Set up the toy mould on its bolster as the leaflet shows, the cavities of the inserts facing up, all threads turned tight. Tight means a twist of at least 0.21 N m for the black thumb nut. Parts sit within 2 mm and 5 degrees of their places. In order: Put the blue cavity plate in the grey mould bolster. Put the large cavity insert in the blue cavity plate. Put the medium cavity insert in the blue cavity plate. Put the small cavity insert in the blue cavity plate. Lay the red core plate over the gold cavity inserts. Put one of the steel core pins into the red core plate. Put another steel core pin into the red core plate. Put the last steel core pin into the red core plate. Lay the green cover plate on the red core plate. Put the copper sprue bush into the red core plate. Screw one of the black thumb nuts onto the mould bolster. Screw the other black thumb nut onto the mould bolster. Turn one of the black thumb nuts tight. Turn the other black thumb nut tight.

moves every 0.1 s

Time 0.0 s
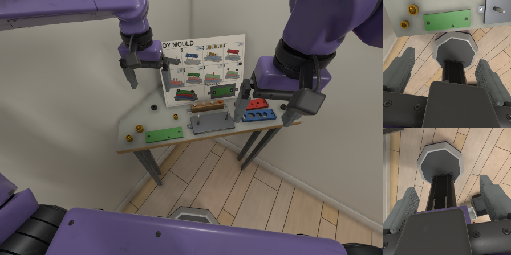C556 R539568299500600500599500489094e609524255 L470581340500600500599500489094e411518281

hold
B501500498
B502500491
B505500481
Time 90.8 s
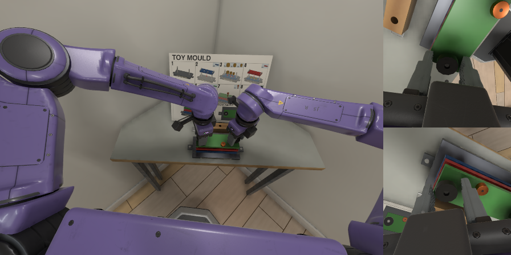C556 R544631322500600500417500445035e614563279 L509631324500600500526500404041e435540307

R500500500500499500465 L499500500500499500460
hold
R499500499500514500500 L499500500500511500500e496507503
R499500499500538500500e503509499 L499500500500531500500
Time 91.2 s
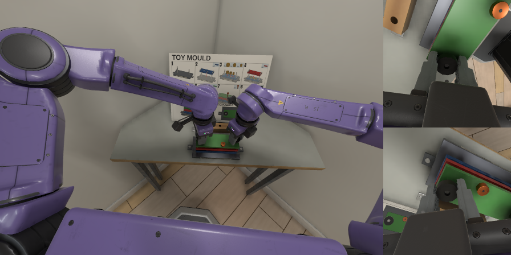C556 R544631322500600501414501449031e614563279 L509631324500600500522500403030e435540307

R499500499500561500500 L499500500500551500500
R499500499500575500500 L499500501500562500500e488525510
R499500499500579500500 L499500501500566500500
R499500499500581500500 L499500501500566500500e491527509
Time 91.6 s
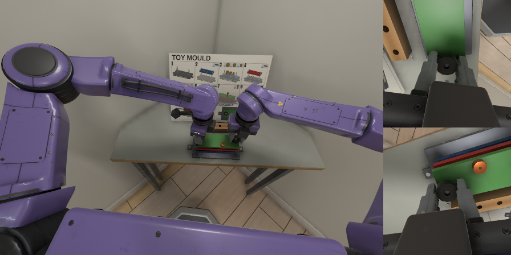C556 R544632322501600500403501526031e615567279 L509632323500600500457500410030e431547310

R498500499500581500500 L499500501500566500500
R498500499501581500500 L499500501500567500500e491525506
R498500499501581500500 L499500501500567500500
R497500499501581500500 L500500501500567500500e494525505
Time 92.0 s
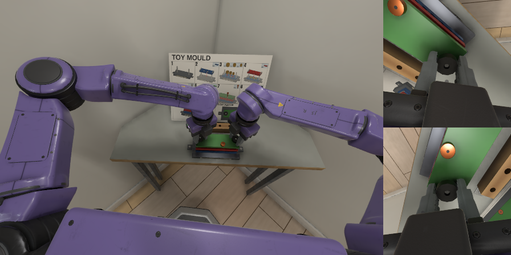C556 R544631322501600500460501592031e615570279 L509631323500600500407500463030e428555312

R497500500500581500500 L500500501500567500500
R497500500501581500500e500519500 L500500501500566500500e494525504
R497500500501581500500 L500500501500567500500
R497500501501581500500 L500500501500567500500e497525503
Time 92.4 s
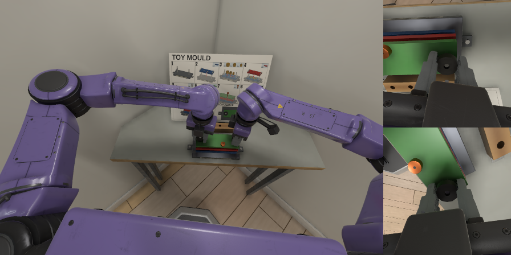C556 R544631322501600499547500588031e615576279 L509632324500600500407500536030e426562313

R497500501501568500500 L500500501500556499500
R497500501501544500500 L500500501500535499500
L500500501500516499500
hold
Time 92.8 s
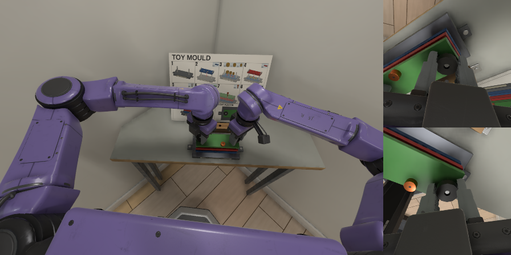C556 R544631322500600499583500556031e615579279 L509631324500600500428500570030e426567314

hold
hold
R498500502501500500512 L500500501500500500512
hold
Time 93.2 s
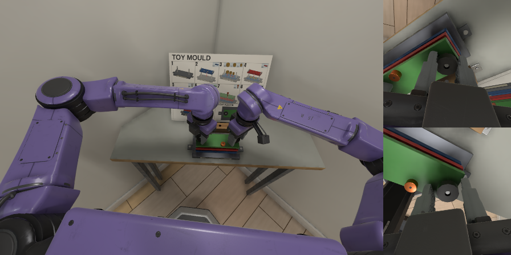C556 R544631322500600499583500556043e615579279 L509631324500600500429500570042e426567314

hold
R500500500
R500499499500497500500 L501499499500496499500
R500499499500476500500 L501499499500479499500
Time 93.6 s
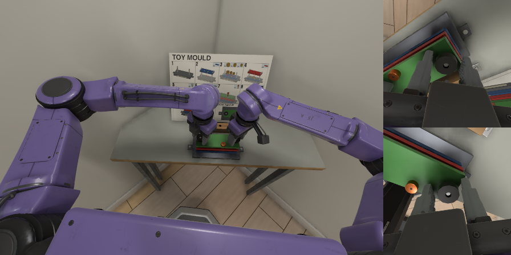C556 R544631322500600500582500557043e615579279 L509631324500600500428500569042e426567314

R500500500500451500500 L500500500500459500500e501487499
R500500500500431500500 L500500500500443500500
R500500501500423500500 L500500500500435500500e505480498
R500500500499421500500 L500499500500434500500
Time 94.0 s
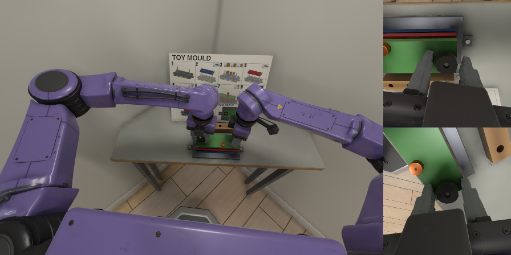C556 R544632322501600500523500597043e615576279 L509632324500600500401500515042e427562313

R500500500499420500500 L500500500500433500500e506479497
R500499500500420500500 L500500500500433500500
R500499500500420500500 L500500500500433500500
R500499500500420500500e500489499 L500499500500434500500e507475494
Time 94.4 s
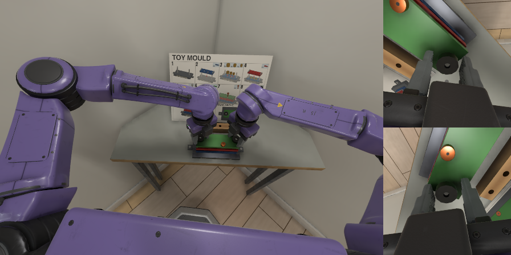C556 R544632322501600500439501579043e615571279 L509632324500600500417500444042e429555312

R500500500500420500500 L500499499500434500500
R500500500500420501500 L500499500500434500500e509478493
R500500500500420501500 L499500500499433500500
R500500500500420500500 L500500500499433500500e511478492
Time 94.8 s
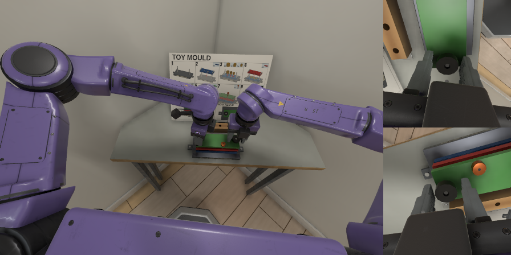C556 R544631322500600500400500501043e615567279 L509631324500600500478500403042e432546310

R500500499500424500500 L500500500499437500500
R500500499500445500500 L500500500500454500500
R500499500500469500460 L499500500500475500460
R500499500500489500460 L499500500500491500460
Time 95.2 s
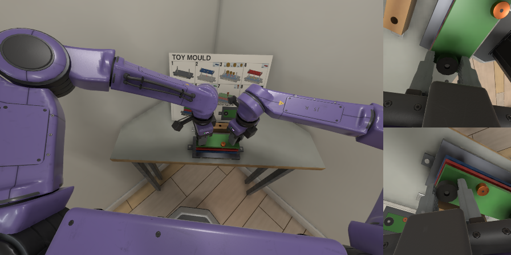C556 R544631322500600501416500445031e614564279 L509632324500600500526500404030e435540307

R500499500500497500468 L500499500500498500462
hold
R499499500500504500500 L500499501500504500500
R499500500500525500500 L500499501500521500500e495510505
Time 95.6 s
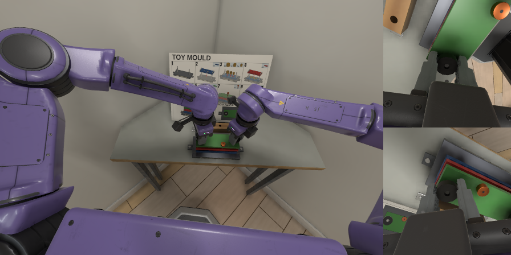C556 R544631322500600501416501446031e615563279 L509631324500600500526500403030e435540307

R499500500500550500500 L500499501500542500500
R499500500500569500500 L500499501500558500500e488524510
R499500500500578500500 L500499501500565500500
R499500500500580500500e501515501 L500499501500567500500e488527509
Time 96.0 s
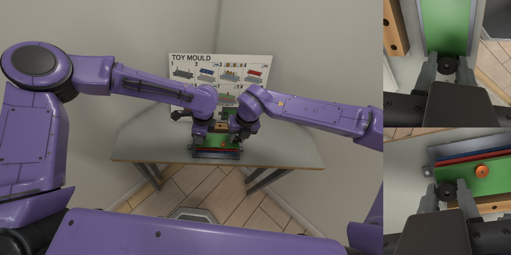C556 R544632322501600500401501515031e615566279 L509632324500600500467500406030e432546310

R498500499500581500500 L500499501500567500500
R498500499500581500500 L500499501500568500500e490526507
R498500500500581500500 L500499501500568500500
R498500500500581500500 L500499501500568500500e492525505
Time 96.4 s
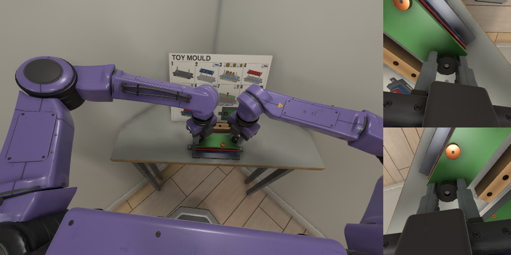C556 R544632322501600500450501587031e615571279 L509632323500600500411500454030e429554312

R498500500500581500500 L500499501500567500500
R498500500500581500500 L500499501500567500500e494525504
R497500500500581500500 L500499501500568500500
R497500500500581500500 L500499501500568500500e496525503
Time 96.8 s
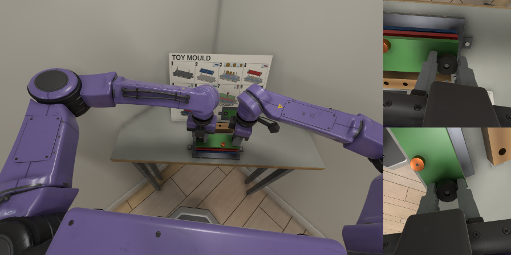C556 R544632322501600499537500593031e615575279 L509632324500600500403500526030e427562313

R497500501501577500500 L500499501500565500500
R498500501501556500500 L500499501500547499500
hold
R498500501501512500500 L500499501500510499500
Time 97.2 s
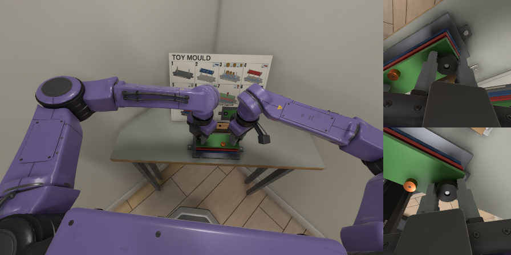C556 R544632322501600499582500557031e615579279 L509632324500600500427500569030e426567314

hold
hold
hold
R498500501500500500512 L500499501500501499512
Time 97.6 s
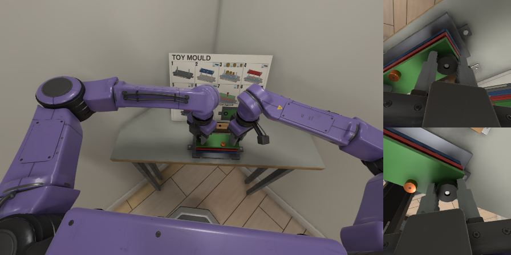C556 R544632322501600499583500556031e615579279 L509632324500600500428500570030e426567314

Re500504500
hold
L500500500500500500500
R500499500500487500500 L500500499500489500500
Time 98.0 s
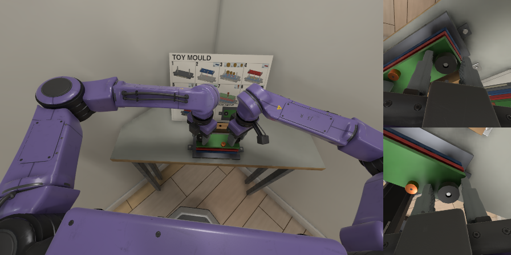C556 R544632322501600499583500556043e615580279 L509631324500600500428500570042e426567314

R500499500500463500500 L500500499500469500500e501490499
R500499500500440500500 L500500500500450500500
R500500500500426500500 L500500500500438500500e503480498
R500500500500421501500 L500500500500434500500
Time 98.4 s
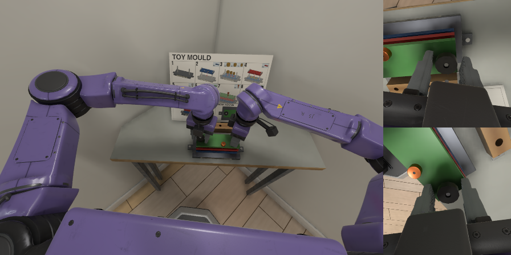C556 R544631322501600499534500594043e615576279 L509631324500600500403500524042e427563313

R500500500500420501500 L500500500500433500500e505478497
R500500500500420500500 L500500500500434500500
R500499500500420500500 L500499500500434500500e506479496
R500499500500420500500 L500499500500434500500
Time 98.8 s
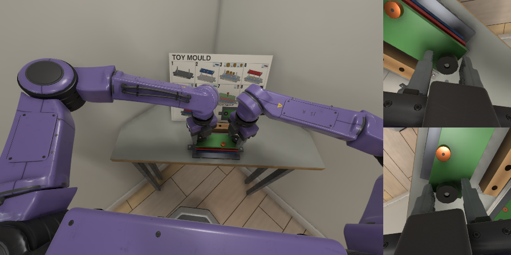C556 R544632322501600500448500585043e615571279 L509632324500600501412501452042e428555312

R500499500500420500500 L500499500500433500500e508479495
R500500500500420500500 L500499500499433500500
R500500500500420500500e499491500 L500500500500433500500
R500500500500420500500 L500500500500434500500
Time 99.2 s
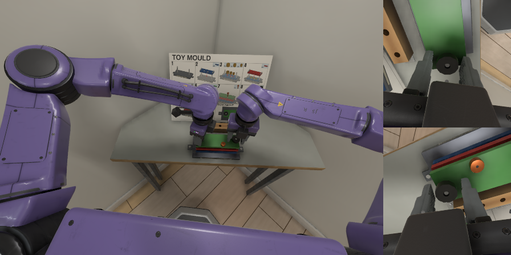C556 R544632322501600501401501512043e615567279 L509632324500600500469500405042e431548310

R500500500499420500500 L500500500500434500500e512476491
R500500500499434500500 L500499500500445500500
R500499500500457500500 L500499500500464500500
R500499500500480501460 L499499500500484500460
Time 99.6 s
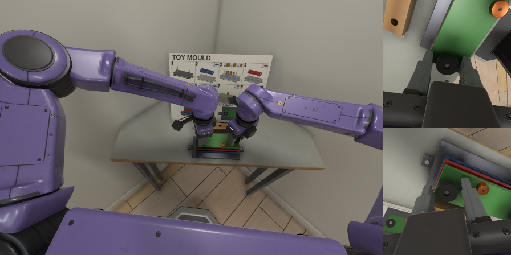C556 R544632322501600500416501446043e614564279 L509632324500600500525501403038e435541308

R500499500500494501460 L499500500499495500460
R500500500500499500468 L500500501500499500469
hold
R499500499500514500500 L500500501500512500500
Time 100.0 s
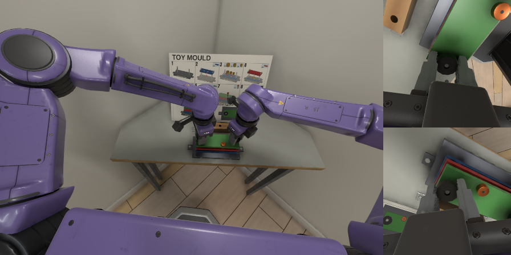C556 R544632322500600501417501444031e615564279 L509632324500600500528500404030e435540307

R499500499500538500500 L500500501500532500500e492514506
R499500499500561500500 L500500501500551500500
R499500499500574500500 L500500501500562500500e487526510
R499500499500579500500 L500500501500566500500
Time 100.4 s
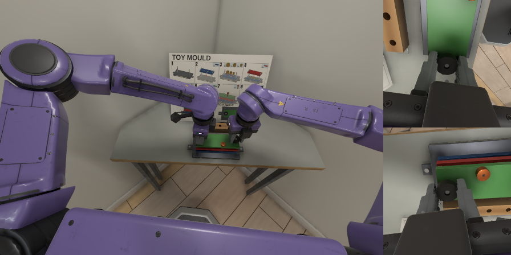C556 R544632322500600500400500504031e615566279 L509632323500600500476500403030e432545309

R499500499500581500500 L500500501500568500500
R498500499500581500500 L500500501500568500500e490526507
R498500499500581500500 L500500501500568500500
R498500499500581500500 L500500501500568500500e491527506
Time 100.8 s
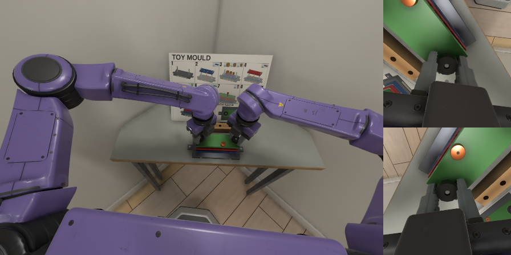C556 R544631322501600500440500580031e615569279 L509632323500600500416500446030e429553312

R497500499500581500500e500517501 L500500501500568500500e495518504
R497500500500581500500 L500500501500568500500e495527505
R497500500500581500500 L500500501500567500500
R497500500500581500500 L500500501500567500500
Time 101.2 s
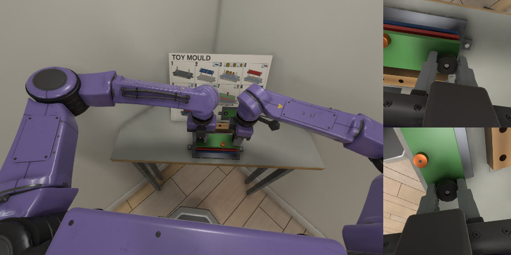C556 R544632322501600499526500597031e615575279 L509632324500600500401500517030e427561313

R497500501501581500500 L500500501500568500500e497526503
R497500501501568500500 L500500501500557500500
R497500501501544500500 L500500501500537500500
hold
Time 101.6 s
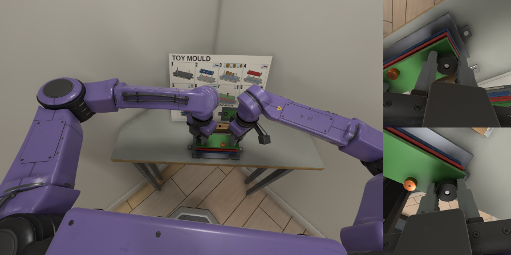C556 R544632322501600499581500558031e615579279 L509633324500600500427500568030e426568314

hold
hold
hold
R498500502501500500512 L500500501500501500512
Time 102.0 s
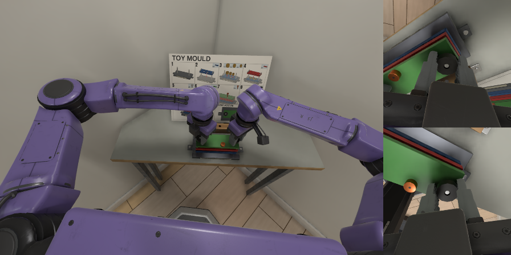C556 R544632322501600499583500556031e615580279 L509633324500600500428500569030e426569314

hold
hold
R500500500
R500500499500497500500 L500499500500496500500
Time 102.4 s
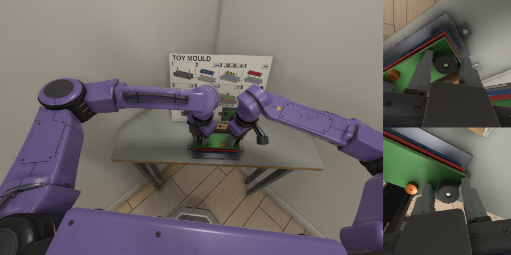C556 R544632322501600500583500556043e615580279 L509633324500600500429500570042e426569314

R500500499500476500500e499499501 L500500500500476500500
R500500500500453500500 L500500500500452500500
R500500500500433500500 L500500500500433500500e504478498
R500499500500425500500 L500499499500425500500
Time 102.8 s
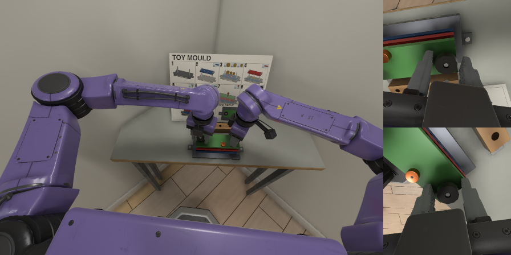C556 R544632322501600500546500589043e615578279 L509632324500600500403500526042e427564313

R500499500499423500500 L500499499500423500500e505474496
R500499500499422500500 L500499500500423500500
R500500500500422500500 L500500500500422500500e507474495
R500500500500422500500 L500500501500422500500
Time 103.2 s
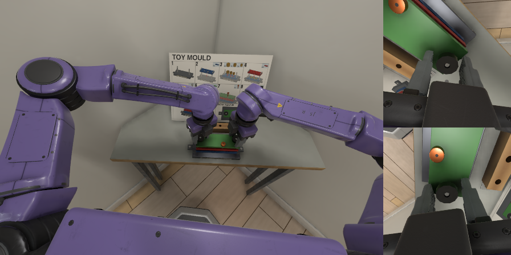C556 R544632322501600500461500592043e615572279 L509632324500600500418500443042e429555312

R500500500500422501500 L500500500500422500500e510473493
R500500500500422500500 L500499500500422500500
R500499500500423500500 L500499500500422500500e512473491
R500499500500427500500 L500499500500426500500
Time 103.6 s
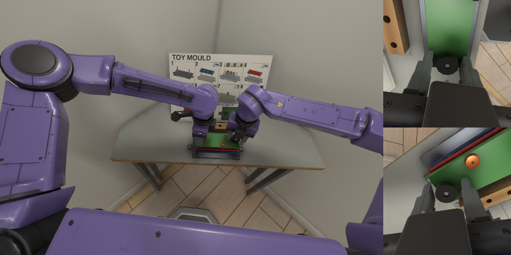C556 R544632322501600500404501530043e615568279 L509632324500600500491500400042e432546309

R500499500500447500500 L500500500500447500500
R500500500499470500460 L499500500500470500460
R500500500500489500460 L500500500500490500460
R499500500500497501468 L499500501500498500469
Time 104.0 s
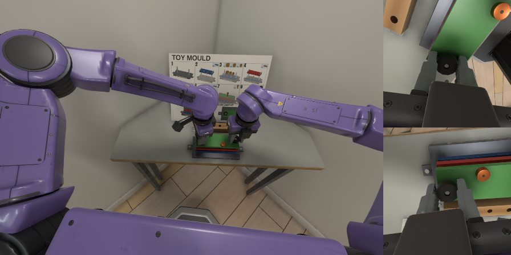C556 R544632322501600500400501493031e614566279 L509632324500600500527500404031e435541308

hold
R499500500500504500500 L499500500500504500500
R499500500500525500500e501508500 L499500500500525500500e493512505
R499500500500548500500 L499500500500548500500
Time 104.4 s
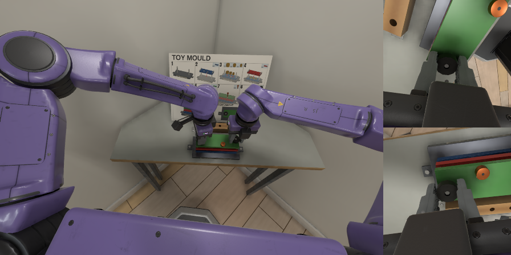C556 R544632322501600500400501505031e615566279 L509632324500600500515500401031e434541308

R499500500500567500500 L499500500500567500500e486528510
R498500500500575500500 L499500501500575500500
R498500500500578500500 L499500501500577500500e488530509
R498500500500579500500 L499500501500578500500
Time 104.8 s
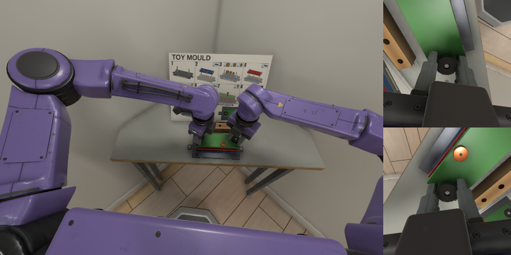C556 R544632322501600500435501576031e615570279 L509632324500600501438500422031e430550311

R498500500500579500500 L499500501500578500500e490530507
R498500500500579500500 L500500501500578500500
R498500500500579500500 L500500501500578500500e492529505
R498500500500578500500 L500500501500578500500
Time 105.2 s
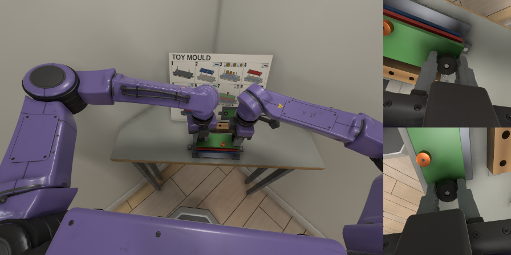C556 R544632322501600499517501598031e615574279 L509632323500600500400500498031e427558313

R498500500500578500500 L500500501500578500500e496530504
R498500501501574500500e498518500 L500500501500573500500
R498500501500555500500 L500500501500553500500
L500500501500530500500
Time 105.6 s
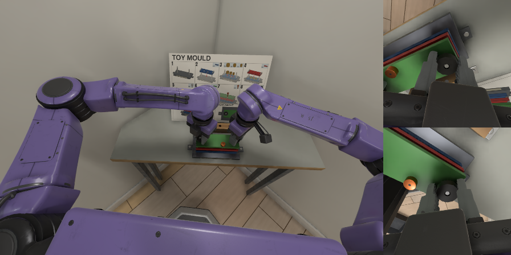C556 R544632322500600499580500560031e615579279 L509632324500600500425500566031e426568314

R498500501500512500500
hold
hold
hold
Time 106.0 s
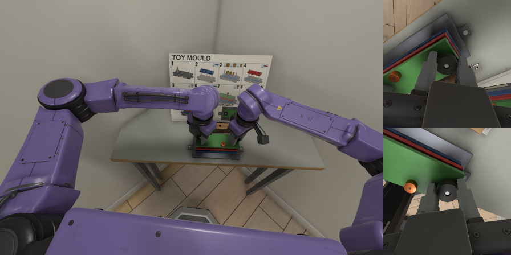C556 R544632322500600499583500556031e615580279 L509632324500600500429500570031e426568314

R498500501500500500512 L500500501500499499512
hold
hold
hold
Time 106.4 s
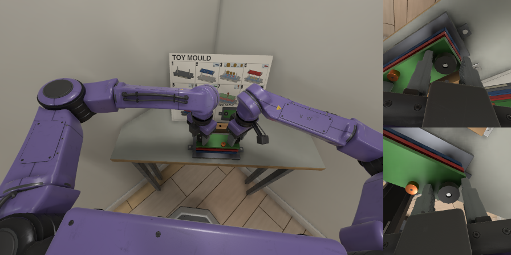C556 R544632322500600499583500556043e615580279 L509632324501600500429500570043e426569314

R501500499501487500500 L501500499500487500500
R501500500500464500500 L501500500500464500500
R500500500500442500500 L500500500500441500500e505481499
R500500500500429500500 L500499500500428500500
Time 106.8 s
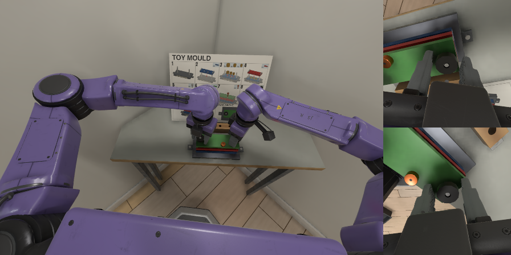C556 R544632322501600499555500584043e615578279 L509632324500600500407500536043e426565314

R500500500500424500500 L499499499500423500500e505476497
R500500500500422500500 L500499500500423500500
R500499500500422500500 L500500500500422500500e508473495
R500499500500422500500 L500500500499422500500
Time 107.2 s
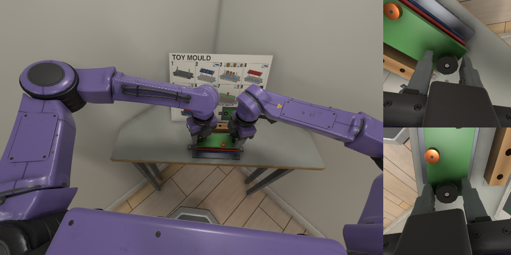C556 R544632322501600500471500596043e615573279 L509632324500600501412500452043e428557312

R500499500500422500500 L500500500499422500500e510474494
R500500499499422500500 L500499500499423500500
R500500500499422500500 L500499500500423500500e512473492
R500500500500423500500 L500499500500422500500
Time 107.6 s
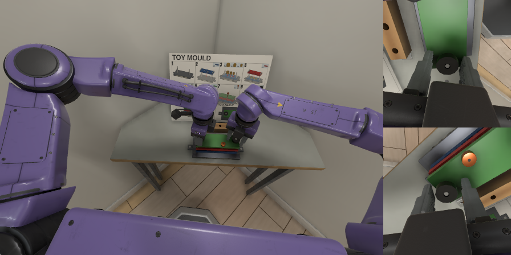C556 R544632322501600500408501540043e615568279 L509632324500600500480500402043e432548310

R500500500500436501500 L500500500500435500500e512477491
R500499500500459501500 L499500500500458500500
R500499500500481500460 L499500500500481500460
R500499500500494500460 L499500500500495500460
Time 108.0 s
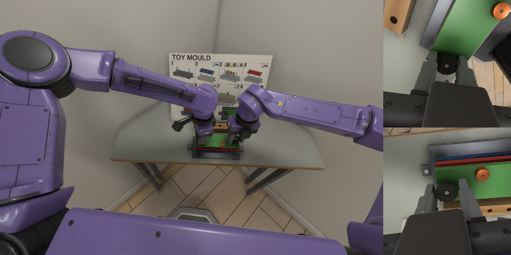C556 R544632322500600500400500494031e615566279 L509632324500600500527500404031e434541308

R499500500500499500465 L500500501500499500469
hold
R499500500500513500500 L500500501500513500500
R499500500500536500500 L500500500500537500500e493515506
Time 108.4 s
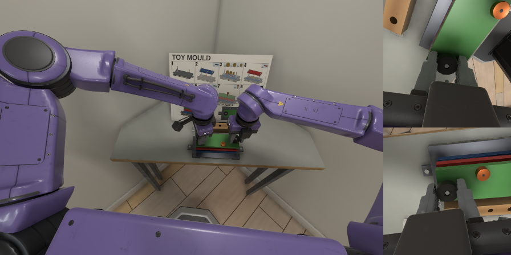C556 R544632322500600500400500499031e615566279 L509632324500600500522500402031e434541308

R499500500500559500500 L500500500500559500500
R498500500500573500500e501515501 L500500501500573500500e487530511
R498500500500577500500 L500500501500577500500
R498500500500578500500 L500500501500578500500e488531509
